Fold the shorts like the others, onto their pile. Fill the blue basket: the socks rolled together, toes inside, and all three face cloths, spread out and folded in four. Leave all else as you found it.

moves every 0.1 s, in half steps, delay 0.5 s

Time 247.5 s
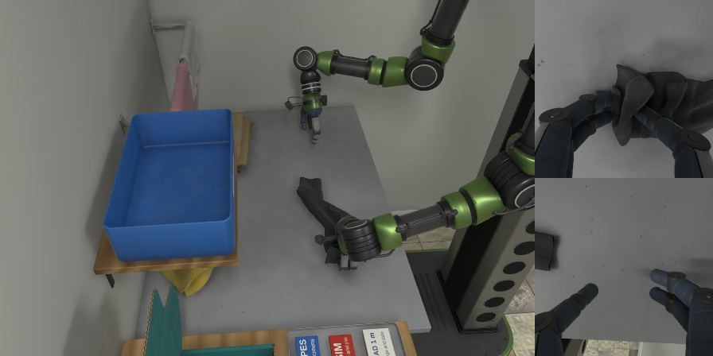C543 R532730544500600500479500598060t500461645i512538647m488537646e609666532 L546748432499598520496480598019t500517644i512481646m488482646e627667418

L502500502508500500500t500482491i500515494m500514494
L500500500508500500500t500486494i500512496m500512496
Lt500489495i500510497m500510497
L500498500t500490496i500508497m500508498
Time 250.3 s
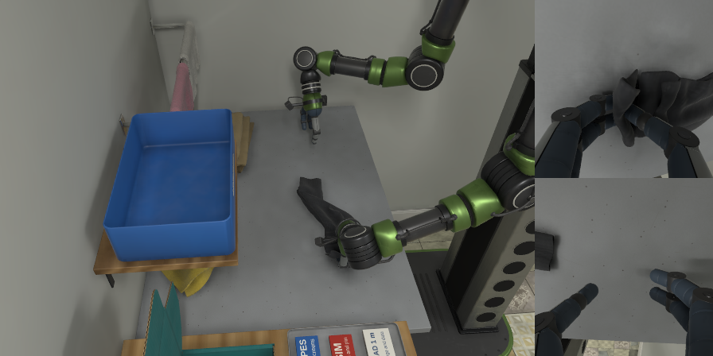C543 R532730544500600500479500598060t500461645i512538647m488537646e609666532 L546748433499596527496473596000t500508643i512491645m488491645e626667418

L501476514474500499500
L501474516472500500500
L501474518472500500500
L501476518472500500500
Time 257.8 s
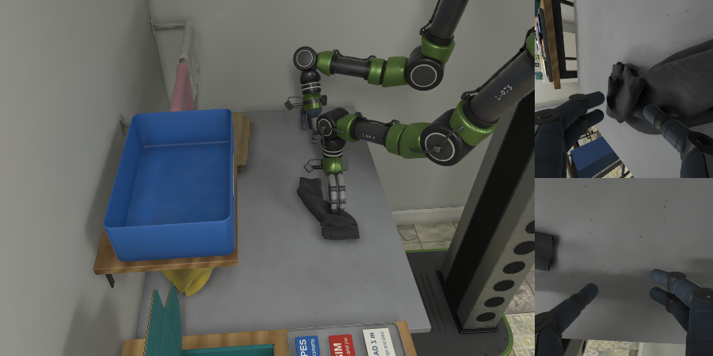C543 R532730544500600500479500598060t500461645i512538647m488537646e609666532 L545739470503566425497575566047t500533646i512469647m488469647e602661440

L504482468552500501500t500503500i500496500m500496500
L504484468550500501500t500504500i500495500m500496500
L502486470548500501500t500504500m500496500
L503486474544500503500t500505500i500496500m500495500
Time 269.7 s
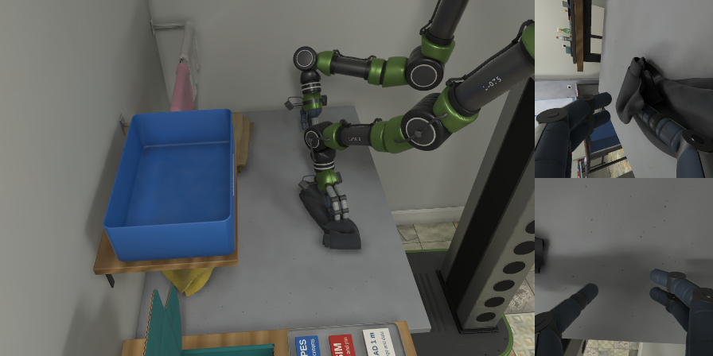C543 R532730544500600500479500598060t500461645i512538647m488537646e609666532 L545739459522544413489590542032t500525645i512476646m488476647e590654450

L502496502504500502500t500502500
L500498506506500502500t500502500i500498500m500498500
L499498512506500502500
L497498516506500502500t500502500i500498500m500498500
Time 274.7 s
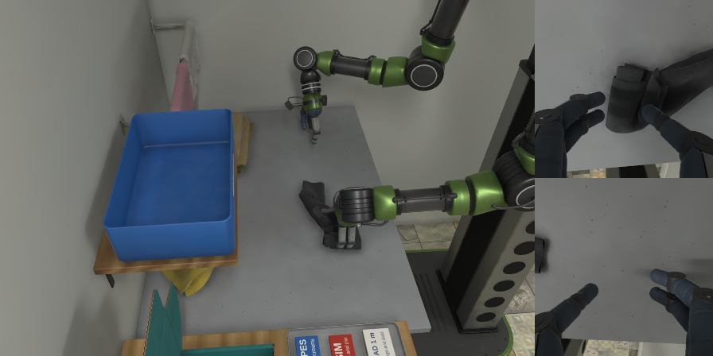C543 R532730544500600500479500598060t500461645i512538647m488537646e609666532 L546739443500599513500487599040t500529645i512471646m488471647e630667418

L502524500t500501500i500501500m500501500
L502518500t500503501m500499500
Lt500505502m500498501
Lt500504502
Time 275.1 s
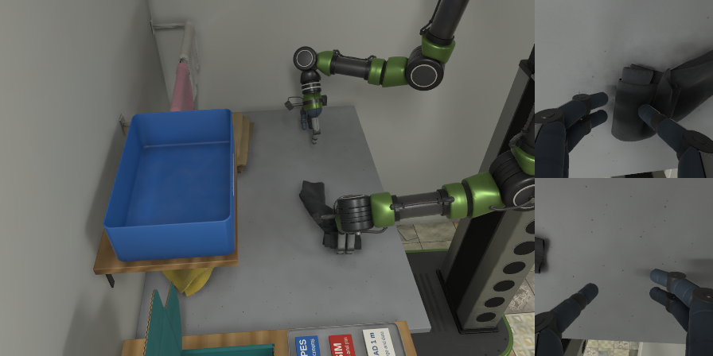C543 R532730544500600500479500598060t500461645i512538647m488537646e609666532 L546744442500599513502487599034t500525645i512474646m488475646e629667418

hold
L502504500t500503501
Lt500503501
hold
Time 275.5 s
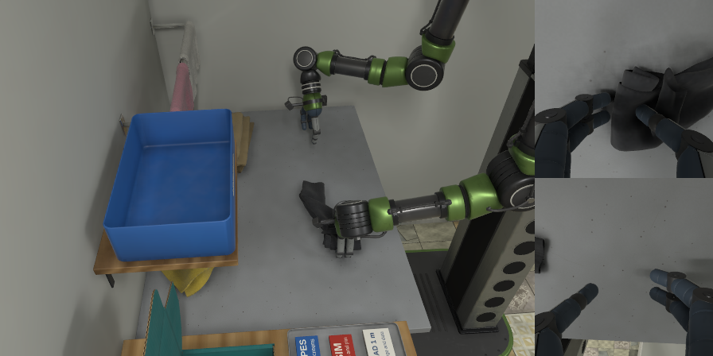C543 R532730544500600500479500598060t500461645i512538647m488537646e609666532 L546748442500599513502487599031t500524645i512476646m488476646e628667418

Lt500499500m500501500
L502504502502500500500t500495499i500502500m500504499
L502504504t500492497i500505499m500506498
L502504504504500500500t500488496i500508498m500509497
L502502504504500500500t500492498i500506499m500506499
L504502504506500500500t500491498i500507499m500507499
L504500504506500500500i500506499
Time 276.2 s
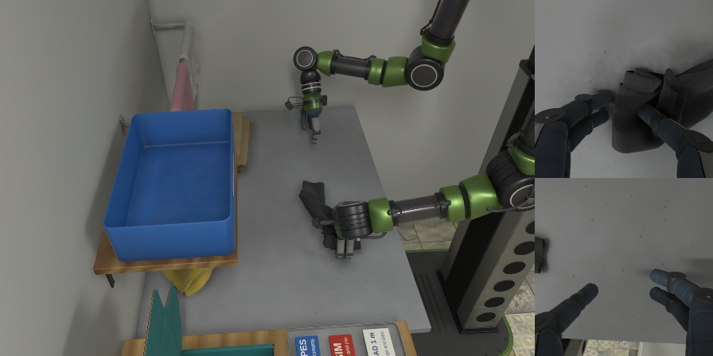C543 R532730544500600500479500598060t500461645i512538647m488537646e609666532 L546748442500599513501487599031t500524645i512476646m488476647e627667418

L504502504508500500500t500493499i500506499m500506499
L502502504508500500500t500494499m500505499
L502502504510500499500t500494499i500504499m500505499
L502500504510500499500t500494498i500505499m500505499
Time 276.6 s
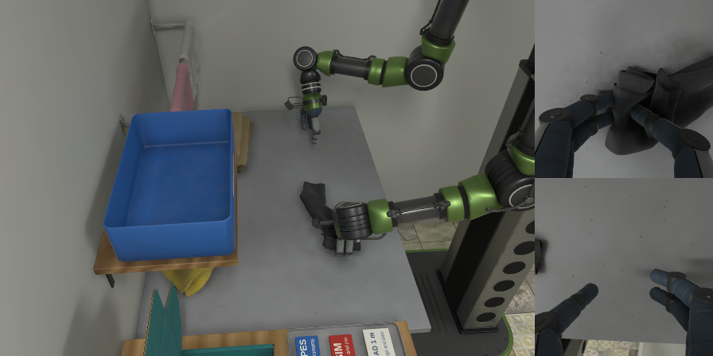C543 R532730544500600500479500598060t500461645i512538647m488537646e609666532 L546748443500599516502484599015t500515642i512483645m488484645e627667418

L502500504512500499500m500505499
L502502504514500501500t500494498i500505499m500505499
L502502504518500501500i500505499m500506499
L502502504518498501500
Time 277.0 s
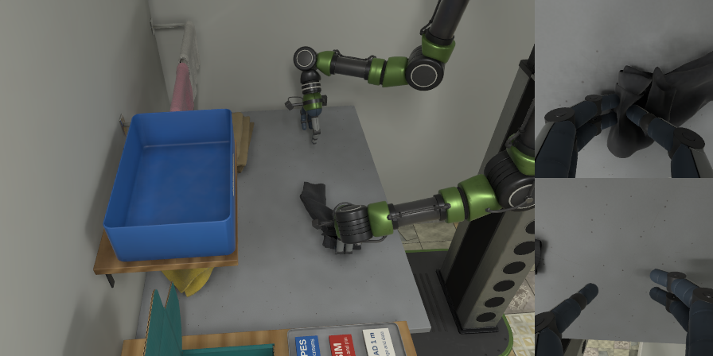C543 R532730544500600500479500598060t500461645i512538647m488537646e609666532 L546748444500598520501480598007t500511642i512487644m488488644e626667418

Lt500494498i500505498
Li500506498
Lt500493498
Lm500506498
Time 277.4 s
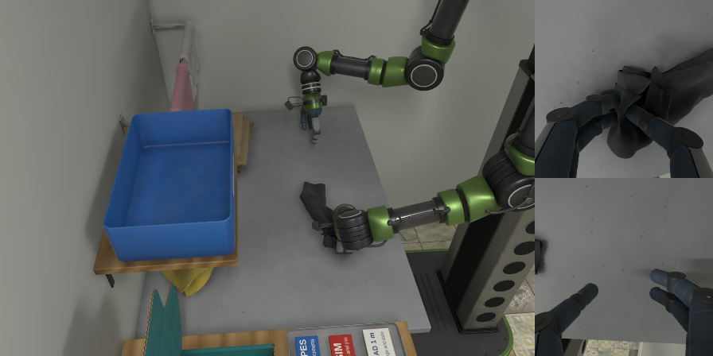C543 R532730544500600500479500598060t500461645i512538647m488537646e609666532 L546748445500596527501473596005t500510642i512488645m488488645e626667418

hold
hold
Lt500492497i500506498
hold
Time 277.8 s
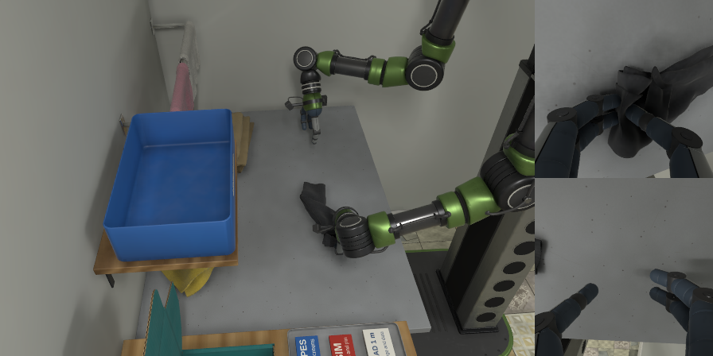C543 R532730544500600500479500598060t500461645i512538647m488537646e609666532 L546748445500595533501467595004t500510643i512488645m488489645e625667418

hold
hold
Lm500507498
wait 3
L502496502496500498500
L502488502492498498500i500507498
L502476506486496499500
L502466508482494501500
L501462510480494501500
L501462512478494499500
L499464516474494499500t500492497
L497468520468494498500
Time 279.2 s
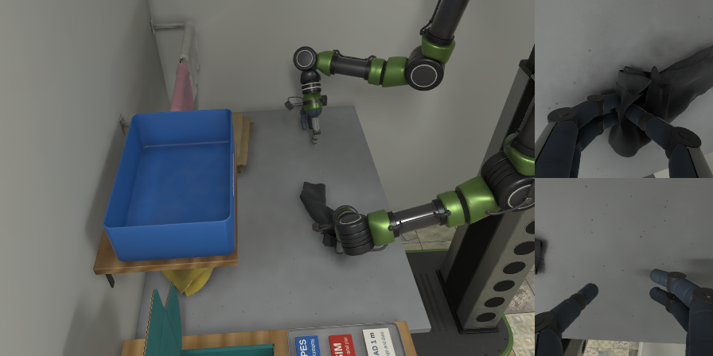C543 R532730544500600500479500598060t500461645i512538647m488537646e609666532 L546747445500596529500471596004t500510643i512489645m488489645e626667418

L498472526464494498500
L496474530460494498500
L496478536458494498500t500492497m500508497
L494482538458492498500
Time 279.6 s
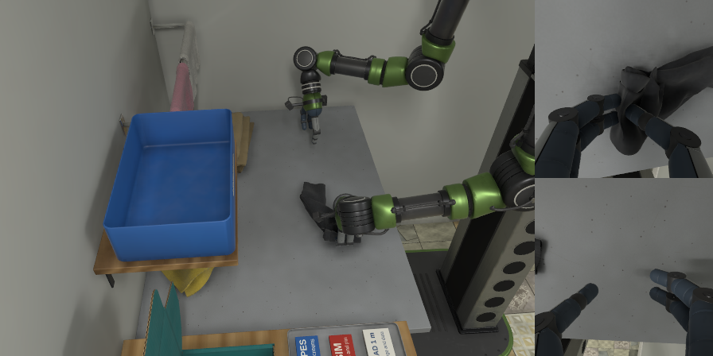C543 R532730544500600500479500598060t500461645i512538647m488537646e609666532 L546741447499599517496483598004t500510643i512489645m488489646e630667418

L494490538458492496500
L492498539460492496500i500508497
L494504538460492496500
L494508540460492496500
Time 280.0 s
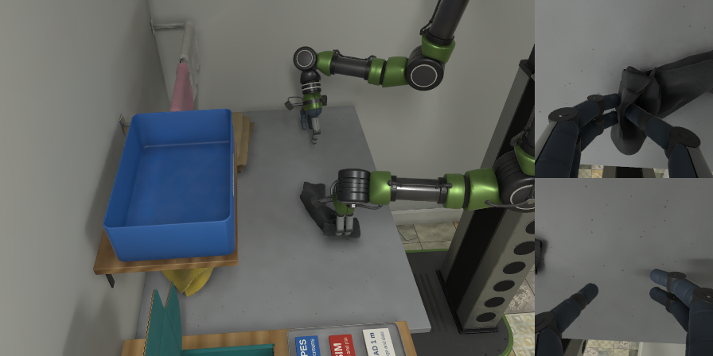C543 R532730544500600500479500598060t500461645i512538647m488537646e609666532 L545737451501600495493505600004t500509643i512488645m488489646e629667417

L494512540460492494500
L494514538460492494500
L494520536462492494500
L494524536464492494500
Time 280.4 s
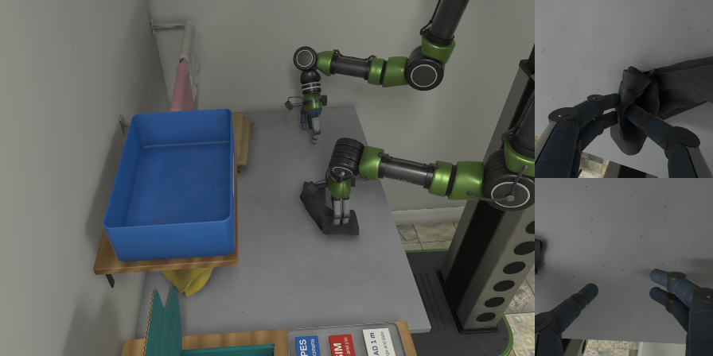C543 R532730544500600500479500598060t500461645i512538647m488537646e609666532 L544736457504596472489528595003t500509643i512488646m488489646e622667419

L494532534466492494500t500492497
L494536534468494494500
L496534528470494496500
L497526520476496497500
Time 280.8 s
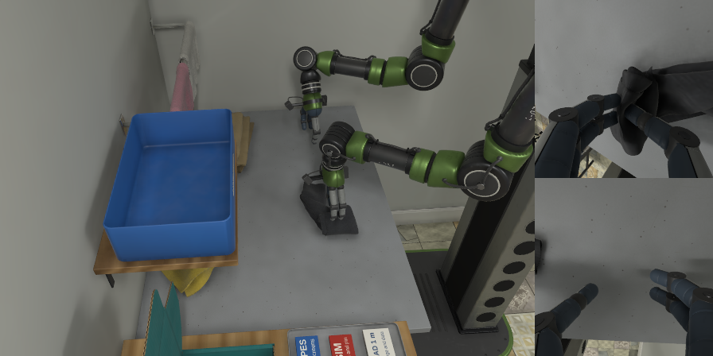C543 R532730544500600500479500598060t500461645i512538647m488537646e609666532 L543738462508587451486549586003t500509643i512488646m488489646e611665427

L499516512484496499500
L500506504492498498500
hold
hold
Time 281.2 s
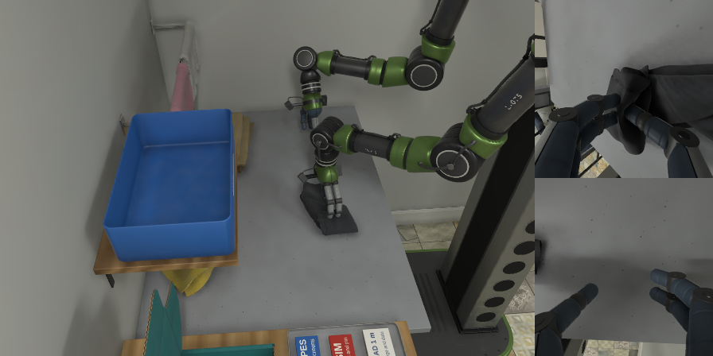C543 R532730544500600500479500598060t500461645i512538647m488537646e609666532 L542744468513576436485565574003t500509643i512488646m488489646e600661439

hold
hold
L502500500516500503500t500493497
L500498500530500506500t500498499i500505498m500504498
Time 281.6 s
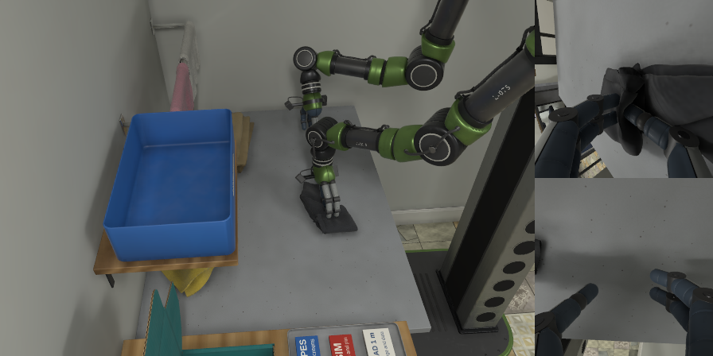C543 R532730544500600500479500598060t500461645i512538647m488537646e609666532 L541746469515570431485571569003t500508643i512488646m488488646e595658444

L502498500539500510500t500505502i500499500m500499500
L502496500539500510500t500509502i500496500m500495500
L502498502535500508500t500510502i500496500
L500498504530500506500t500510502i500495501m500494501
L500500504528500506500t500510502i500495501
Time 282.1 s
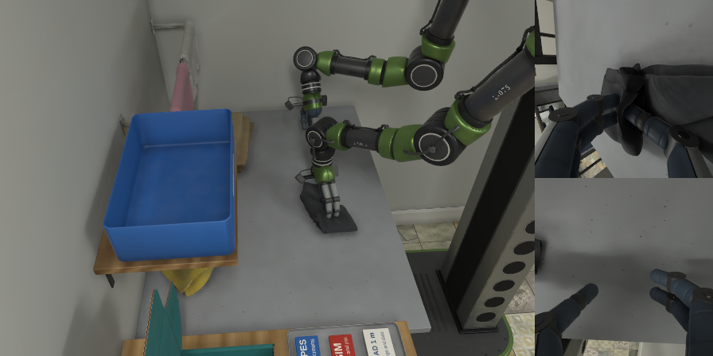C543 R532730544500600500479500598060t500461645i512538647m488537646e609666532 L541746469515573433484568571003t500508643i512488646m488488646e597660441

L500500504524498507500t500511502i500495501
L500502504522498505500t500511502i500498500m500498500
L500502506520500505500t500511502
L500502508520500505500
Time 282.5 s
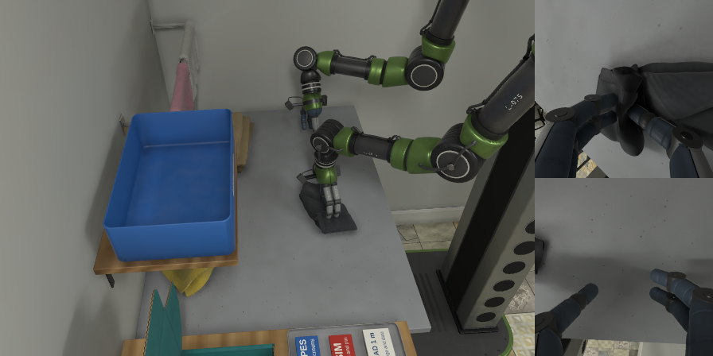C543 R532730544500600500479500598060t500461645i512538647m488537646e609666532 L541745470511586450481551584013t500514644i512484646m488484646e605663433

L501502510518500505500t500509502
L499504512516498503500
L499504512516498503500t500508501i500499500m500499500
L499504514516498503500
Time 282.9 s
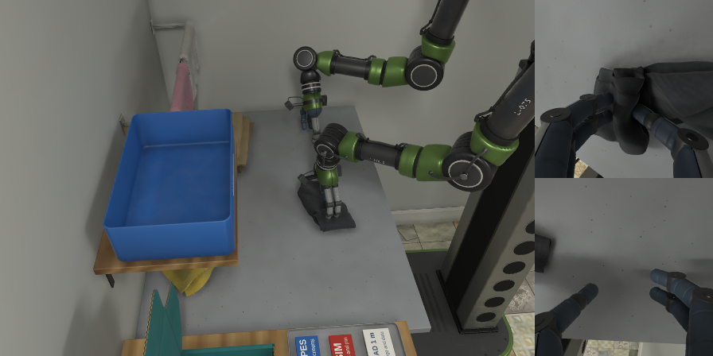C543 R532730544500600500479500598060t500461645i512538647m488537646e609666532 L541745471508592462479539590023t500520645i512480647m488481647e609665429

L499504512516500503500t500508501m500499500
L499504514512500503500i500499500
L499502514510502503500i500498500m500499500
L499502516
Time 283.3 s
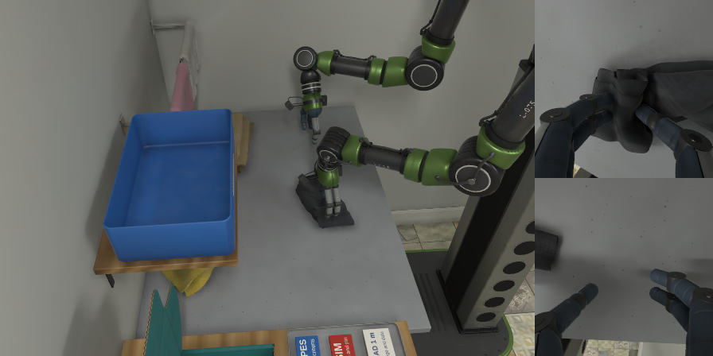C543 R532730544500600500479500598060t500461645i512538647m488537646e609666532 L540745473506596472478529593026t500523645i512480647m488480647e611665427

L499498516506502502500t500506501i500498500m500497500
L501486510t500505501
L502470502t500505501i500497500m500497500
L502458496502502500500i500498500
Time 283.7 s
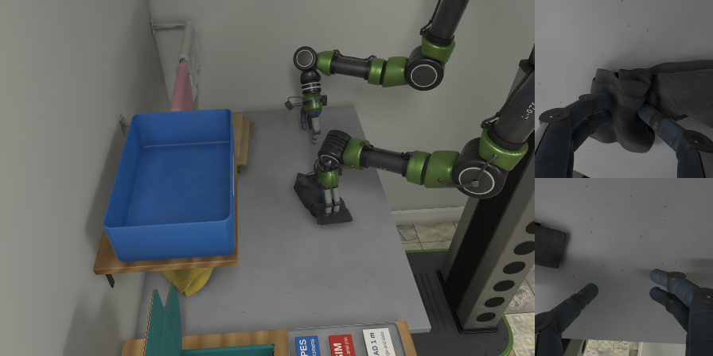C543 R532730544500600500479500598060t500461645i512538647m488537646e609666532 L539746476505598480478521595030t500526645i512479647m488479647e612666426

L504454492i500497500m500497500
L504452492t500498500
L504454492t500496499
L502466494
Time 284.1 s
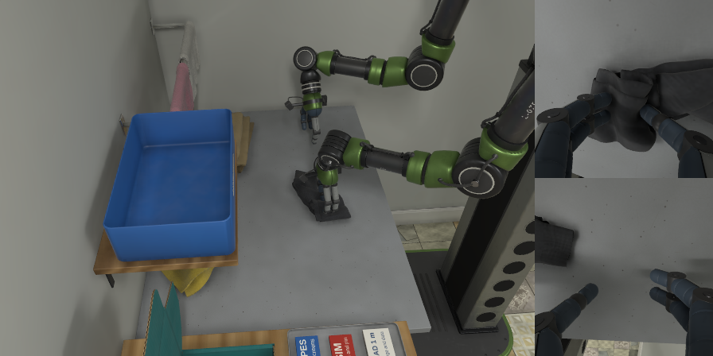C543 R532730544500600500479500598060t500461645i512538647m488537646e609666532 L539745478504598483478518596035t500529646i512477647m488477647e612666426

L502480496
hold
hold
hold
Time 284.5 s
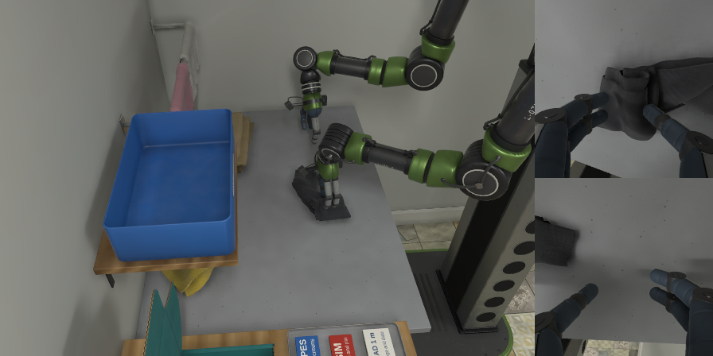C543 R532730544500600500479500598060t500461645i512538647m488537646e609666532 L539737478503599483479517596040t500531646i512474647m488474647e614666425

hold
L500502506502494502500t500501500i500498500m500498500
L497506514504486502500t500503500i500496500m500497500
L495514524506478502500
